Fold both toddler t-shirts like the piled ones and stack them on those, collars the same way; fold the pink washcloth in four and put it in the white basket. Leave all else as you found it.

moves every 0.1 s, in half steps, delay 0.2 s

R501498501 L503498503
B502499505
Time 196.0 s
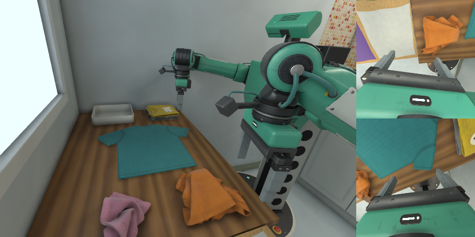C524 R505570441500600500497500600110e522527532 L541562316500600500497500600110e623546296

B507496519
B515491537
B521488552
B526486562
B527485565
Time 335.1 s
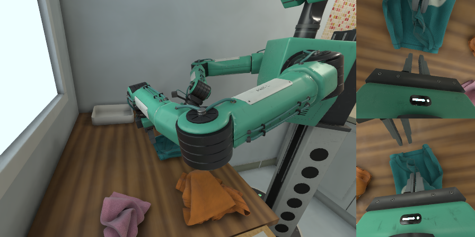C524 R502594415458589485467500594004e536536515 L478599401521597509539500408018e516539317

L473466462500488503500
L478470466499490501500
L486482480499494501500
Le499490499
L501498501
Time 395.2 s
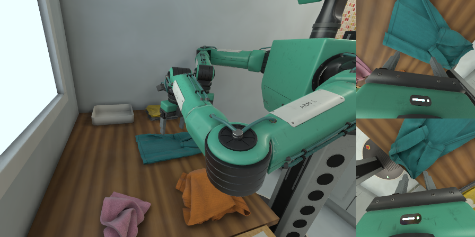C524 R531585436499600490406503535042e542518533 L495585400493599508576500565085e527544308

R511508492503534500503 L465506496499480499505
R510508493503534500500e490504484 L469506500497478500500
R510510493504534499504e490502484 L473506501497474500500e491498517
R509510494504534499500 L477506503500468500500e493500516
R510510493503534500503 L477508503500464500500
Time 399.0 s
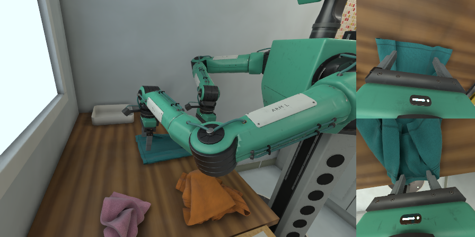C524 R536607430500600501467500594058e536532520 L471608408493600498467500594100e525555329

R493522499 L501520504
R497512497
R500502500500500500497
R501498499500500500509 L501498499
hold
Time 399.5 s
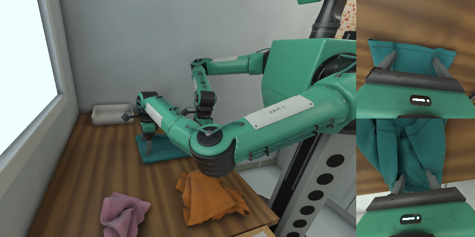C524 R534611430501600500467500594057e536535519 L471612408495600498467500594100e525557331

hold
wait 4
R503500500
R503502500
R503506500
R500506500
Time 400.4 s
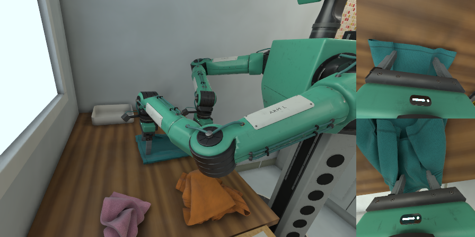C524 R534611430500600500467500594057e536535519 L471612408495600498467500594100e525557331

R501506499
R503506500
hold
R503506500499500499500
hold
hold
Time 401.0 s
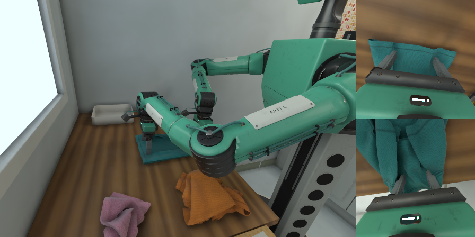C524 R534612430500600501467499594057e536535519 L471612408495600498467500594100e525557331

hold
L501500501
L501502501
L501502499
L501502499
L501502499
L500502500
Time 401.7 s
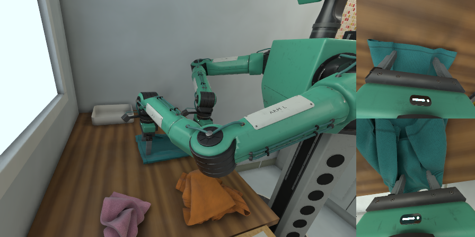C524 R534612430500600501467499594057e536535519 L471612408495600498467500594100e525557331

L501502499
L499502499
L492502497
L486500494
L484502493
L484500493
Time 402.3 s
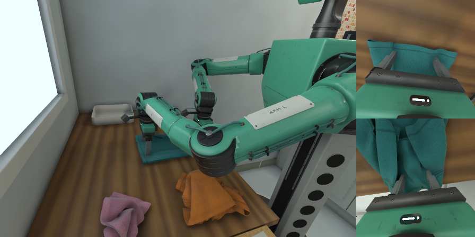C524 R534612430500600501467499594057e536535519 L470613408495600498467500594100e525557332

L484500493
L484500493
L484500493
L483500494
L483500494
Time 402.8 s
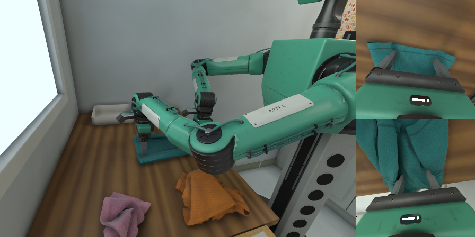C524 R534612430500600501467499594057e536535519 L466613406495600498467501594100e524556333

L483500494
R503504500 L484500493
L484500493
R503506500 L486500494
L486500494
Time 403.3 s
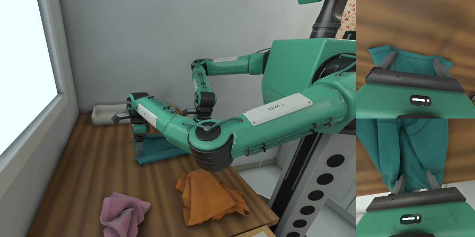C524 R534611430500600501467499594057e536535519 L462613405495600498467500594100e524555334

L486500494
L484500493
L484500493
L487500496
hold
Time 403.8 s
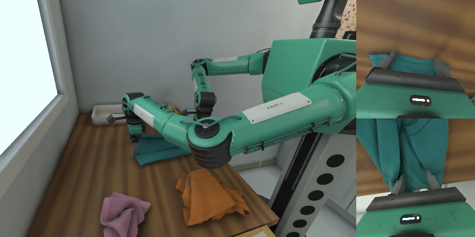C524 R534612430500600501467499594057e536535519 L458613403495600498467500594100e523554336

hold
hold
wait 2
L501488501
L503476503500500503500
L501466507500500506500
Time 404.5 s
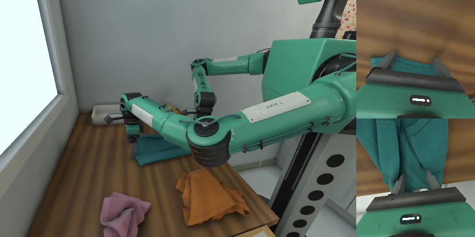C524 R534612430500600501467499594057e536535519 L456612403495600498467500594100e523554336

L503466511499500504494
L503472517499500504500
L504484521499500504477
L504492527499500504500
L505494537499500504483
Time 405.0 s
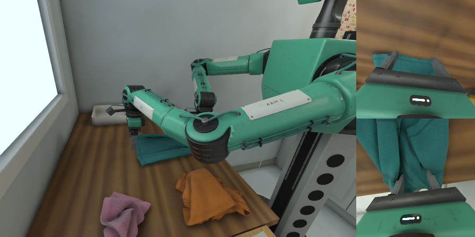C524 R534612430500600501467499594057e536535519 L457605407491600497467500594076e522551337

L505496545
L505496551500500503485
L505498554
L505498554500502503490
L507498550
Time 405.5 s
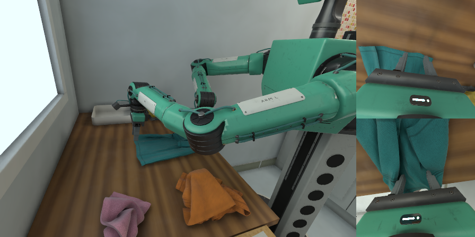C524 R534612430500600501467499594057e536535519 L458605418488599497467499594044e521551346

L504498541499500501500e497488542
L504498524
hold
hold
hold
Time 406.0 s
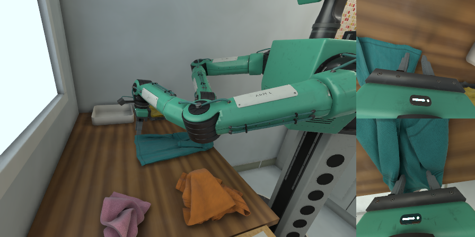C524 R534612430500600501467500594057e536535519 L458605427487599496467500594034e521549354

L503512497501500499500
L507526496503500494500
L509534494503500492500
L507530496503500492500
L506518497
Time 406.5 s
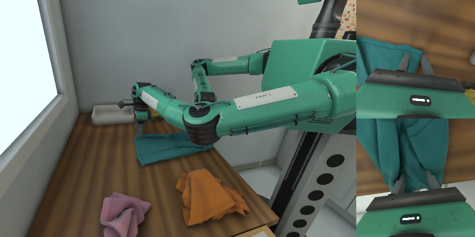C524 R534612430500600501467499594057e536535519 L459609427491600497467500594034e521552354

hold
hold
hold
L500500500
L500504500
L501504499
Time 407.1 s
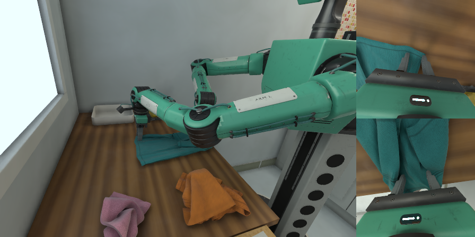C524 R534612430500600501467499594057e536535519 L460612426493600498467500594034e522553355

L501504499
L501504499
L501504499
hold
L501504499
L501506499500500500494
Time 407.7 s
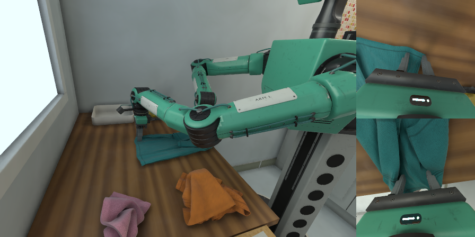C524 R534612430500600501467499594057e536535519 L460613426493600498467500594034e522553355

L503506497
L501504496500500500490
L501504496
L501504496500498500493
L503504494
L503506494500500500494
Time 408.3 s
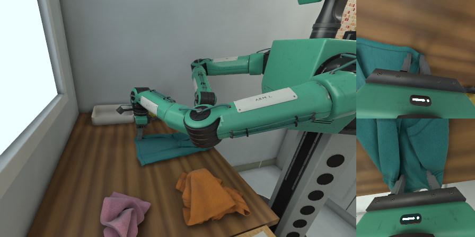C524 R534612430500600501467499594057e536535519 L460613426493600497467500594016e522553355

hold
L503504494500500500497
hold
L503506494
L503506494
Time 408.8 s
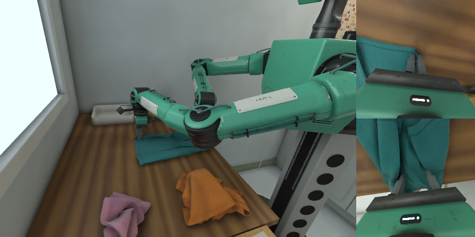C524 R534612430500600501467500594057e536535519 L460613425493600497467500594006e522553354

L503506494500500500500
L503506494
hold
hold
L501504496
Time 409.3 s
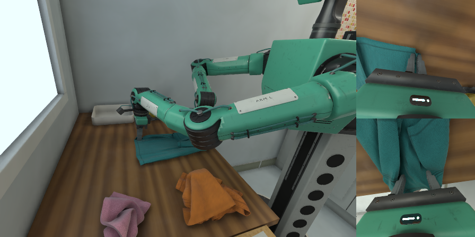C524 R534612430500600501467500594057e536535519 L460613425493600498467500594006e522554353

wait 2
L501494493501500501500
L501490490
L500486486503500503495
L500482486504500504500
L502478482506500503500
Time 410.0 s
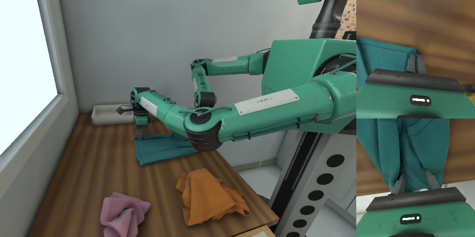C524 R534612430500600501467499594057e536535519 L460611423492600499467498594003e522554350

L502478482506500503500
L502480479506500503500
L502482479507500504500
L502484473508500506500
L503486472511500506500
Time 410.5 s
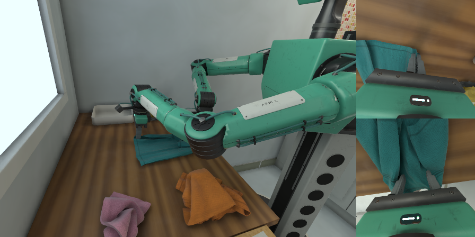C524 R534612430500600501467500594057e536535519 L460606418488599505467491594003e523554341

L504486470511500506500
L504488470511500506500
L504492470513500507500
L504498473514500506500
L506504477513500504500
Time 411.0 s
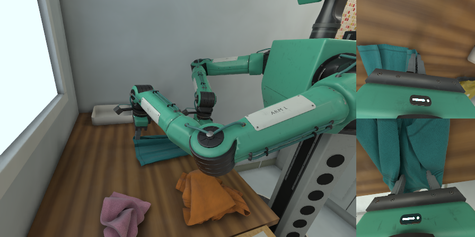C524 R534612430500600501467500594057e536535519 L461603411484598515468481593003e526557328

L506506480513500504500
L506508480511498506500e516510465
L504512482510498504500
L504514484510500504500
L504516487510500504500
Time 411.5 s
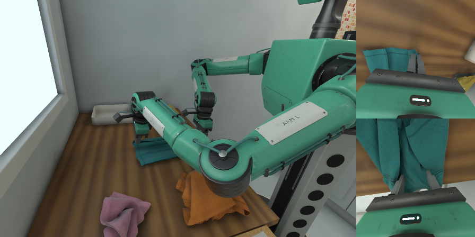C524 R534612430500600501467499594057e536535519 L462606406480595525468470590003e530560318

L506514489508500503500
L504514490507500501500
L503508494504500501500
hold
hold
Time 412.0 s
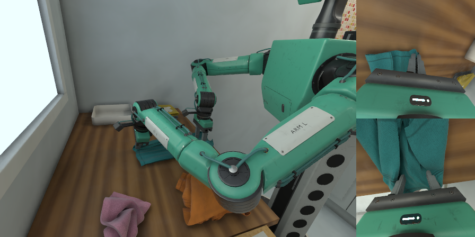C524 R534612430500600501467499594057e536535519 L463609403478592532469463587003e534564314

L500500500
hold
L500498500
L499488507494500500500
L497480517489500497500
L497474525484500496500
L498474530483500494500
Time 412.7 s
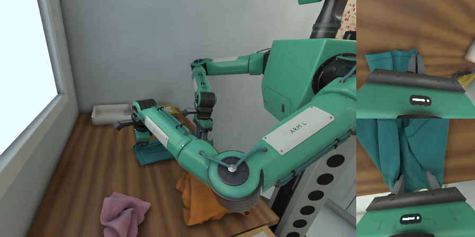C524 R534612430500600501467499594057e536535519 L463607405479594527469468589003e532562316

R503506500 L497476531482500493500
L497482534479500493500
L497492537479500493500
L494502540480500494500
L494508540483500494500
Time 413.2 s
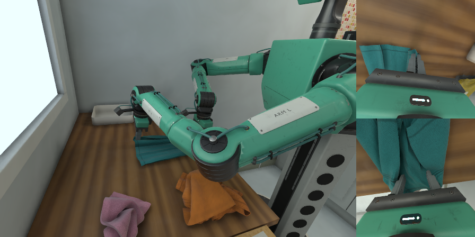C524 R534612430500600501467499594057e536535519 L461603414486598510467486593003e524556332

L495510538483500494500
L497512534484500496500
L497512531489500497500
L498512527494500500500
L497512523497500503500
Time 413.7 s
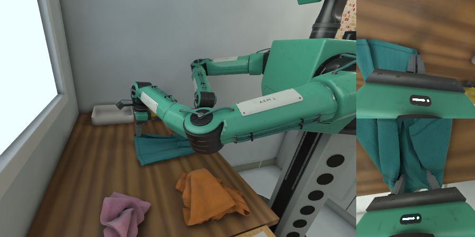C524 R534612430500600501467499594057e536535519 L460606423490599497467499594003e521552349

L497512517499500504500
L498512516
L498512513500500503500
L500510508
L501504504500500503500
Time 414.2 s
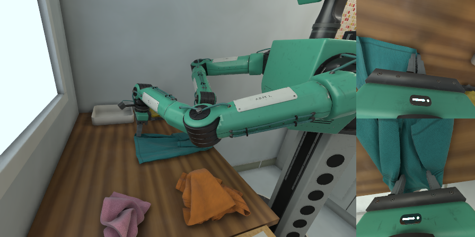C524 R534612430500600501467500594057e536535519 L459610428487599496467500594003e522553355

hold
hold
R503504500 L503498500500500500510
R503500500 L501498501499500499507
R503498500 L501498504
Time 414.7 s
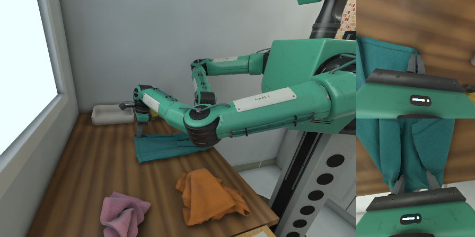C524 R534611430500600501467499594057e536535519 L459610428486599496467500594005e522553356

R503494500 L501496504500500500504
R504490499 L501496504
R503486497497500500497 L500496506500500500504
R501484499 L499498507
R500482500 L497498511503500500500
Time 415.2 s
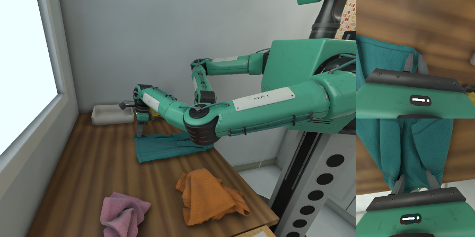C524 R535610430501600500467501594054e536535520 L458610430487599495467500594019e522552358

R500478503 L496498521506500503500
R500472503500500500494 L491498528506500503500e500488528
R499468507 L490498532506500503500
R497466508501500501496 L488498534508500503500
R496464513 L496498527
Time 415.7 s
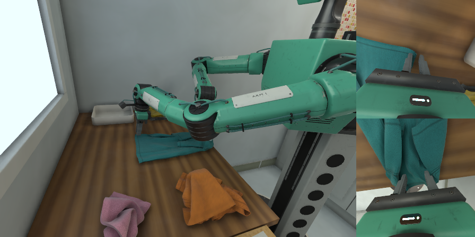C524 R534603431501600499467501594044e537531522 L456610437486599499467496594019e522550363

R496462513500500500496 L498494516504500501507
R494462514 L503476506501500501500
R494464514500500500496 L509456497496500499506
R494468514 L514436492493500499500
R496474516 L518428490493500499504
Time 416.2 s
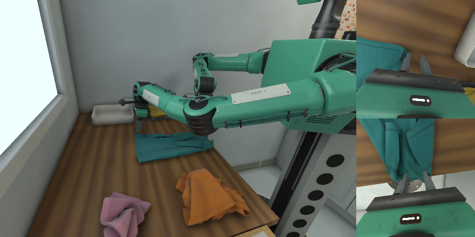C524 R532593435500600499467501594036e538526526 L456604440486599500467495594032e522549366

R494480517e508482514 L521434487493504496500
R494484514 L524448485493510496500
R491484514 L527462479496518496500
R490484515 L531472475500526494500
R490484515 L537476466500532494500e493498450
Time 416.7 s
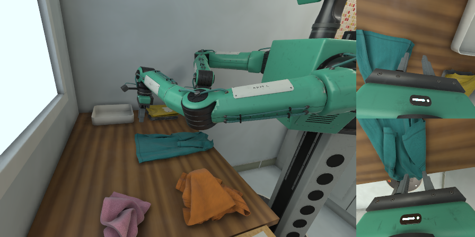C524 R530589439500600499467501594036e541521530 L462590436488599496476501597036e519543361

R491486514 L541478459500532494500e495498443
R490488515 L546480452500530494500
R490488515 L548482447500530494500
R489490517 L553484440499530493500
R487490515 L554486435499528493500
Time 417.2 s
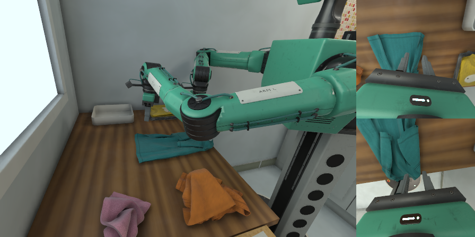C524 R527586444500600499467501594036e544519534 L473586425492600499504501600036e519544345

R487492515 L556488434500526494500
R490494515 L556490434500526494500
R491494514 L554492435500524494500
R491496514 L554494435499524496500e515484427
R490496513 L553494437499522496500e513468425
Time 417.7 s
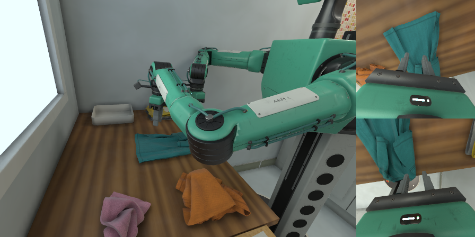C524 R524584448500600499467501594036e546518538 L485583409496600500526501597036e522547325

R491498511 L550494440499520496500e516478434
R491498511 L547498445500516494500e520492441
R493498510 L540498452500514494500e522502451
R496498507 L524498470500508497500e513502473
hold
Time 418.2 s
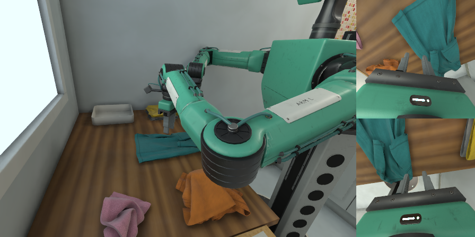C524 R521584451500600499467501594036e548518540 L498582394500600500543500590036e527542307

hold
R503498500
hold
hold
hold
R503498497
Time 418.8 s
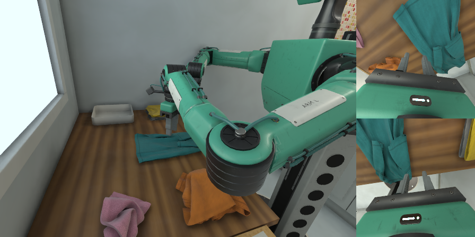C524 R521584452500600499467501594036e548518540 L499583393500600500543500590036e528543306

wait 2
R503498500
hold
B498503505
B493511519
B486520537
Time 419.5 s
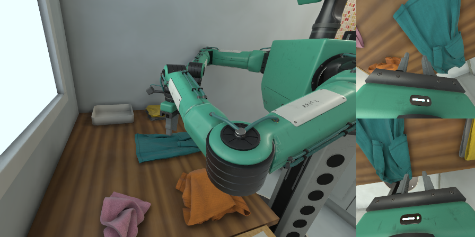C524 R521584451500600499467501594036e548518539 L499583393500600500543500590036e528543305

R504496490503500500500 B480527551
B478530555
B481527547
B488518532
hold
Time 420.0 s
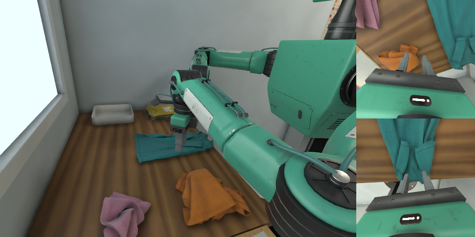C524 R525583417500600500451500587036e536518509 L513582356500600501527499596036e556543276

hold
hold
hold
R507494493 L507496493
hold
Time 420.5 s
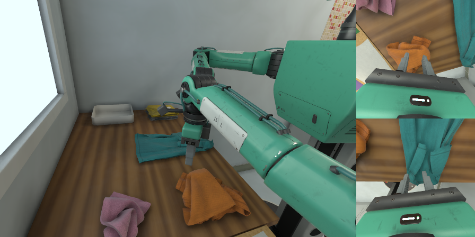C524 R525584414501600500450501586036e535518506 L514583353501600500525500597036e560543273

hold
hold
hold
hold
hold
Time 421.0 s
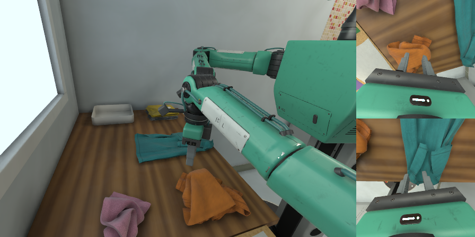C524 R525584414501600500449501586036e535518505 L515582352500600500525500597036e560543273

hold
Re499498499 Le501498501
R503500500 L503500500
Re499492496 Le501490501
Re499490496 L503502500e504486501
R500498500e499484496 Le504482501
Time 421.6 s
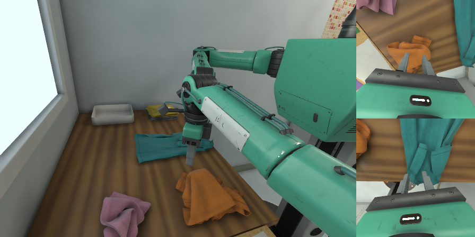C524 R526584414501600500450501586036e535517505 L515583353501600500525500597036e560542273

Re499484496 Le506482503
Re499484496 Le506480503
Re500482494 Le506478503
Re500482494 Le506480503
Re500482494 L500498500e506478503
